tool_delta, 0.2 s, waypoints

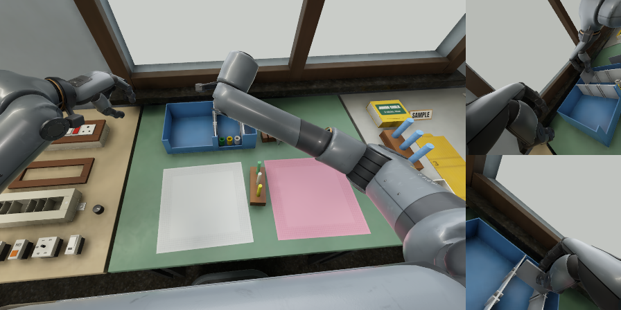R -17 460 527, -1 100 9, -10 -9 99, 0, tips 16 40 123, 24 54 125, 6 54 124, -14 43 56. L -284 381 418, 13 94 31, -36 33 -87, 30, tips 17 -23 124, 26 -70 125, 6 -70 124, -13 -41 67. Base. Camera 1363, 0 83 56, 100 0 0

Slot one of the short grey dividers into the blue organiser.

R500500504500500500501t503519492i499489495m500493497r500501500 L500500500500500500501t500500501i500500500m500500500r500500500
